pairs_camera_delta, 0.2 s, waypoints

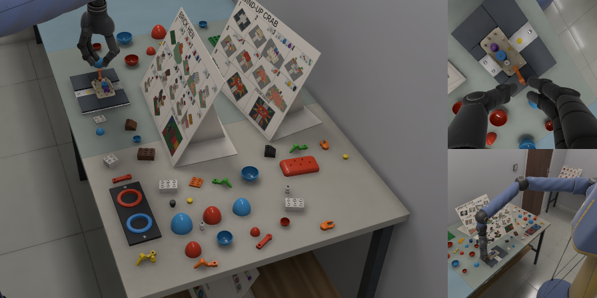R -407 -294 2043, -9 75 65, -93 -30 22, 17, tips 0 -20 176, 15 19 178, -15 20 178. Base. Camera 1999, 1 -75 -66

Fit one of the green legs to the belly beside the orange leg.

position x=+6 y=-4 z=-20 rotation rx=-0.1 ry=+0.0 rz=+0.0 grip=+1 thumb thumb_x=+0 thumb_y=+0 thumb_z=+0 index index_x=+0 index_y=+0 index_z=+0 middle middle_x=+0 middle_y=+0 middle_z=+0 | base forward=+0 left=+0 turn_left=+0.0
